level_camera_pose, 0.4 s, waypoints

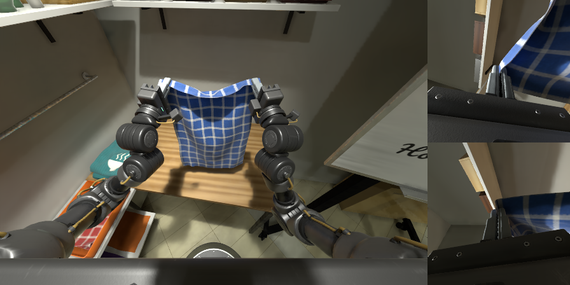R 132 220 445, -20 -23 95, 0 97 24, 2. L -149 220 448, 21 -23 95, 0 97 24, 2. Base. Head 0 49. Camera 807, 0 75 66, 100 0 0
R533555361480477595500597524002 L463555362521477595500597524002 B500500500 E500500

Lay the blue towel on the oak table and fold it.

R533555361480476595500597524000 L463555362521477595500597524000
